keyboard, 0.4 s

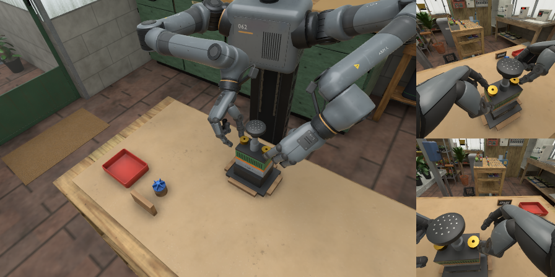R 28 557 531, 36 83 -42, -85 10 -52, 18, tips 15 21 124, 25 68 125, 6 44 75, -13 40 67. L 138 558 473, -31 84 44, 71 -10 69, 17, tips 17 -25 123, 26 -74 126, 6 -44 75, -13 -40 67. Base. Camera 1575, -6 72 69, 100 8 0

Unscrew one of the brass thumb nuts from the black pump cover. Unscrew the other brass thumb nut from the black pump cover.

R> d31 w6 e2 x4 thumb 1 -1 1 L> a32 f1 s1 e4 x3 index 0 -1 -1 B 0 0 0.1
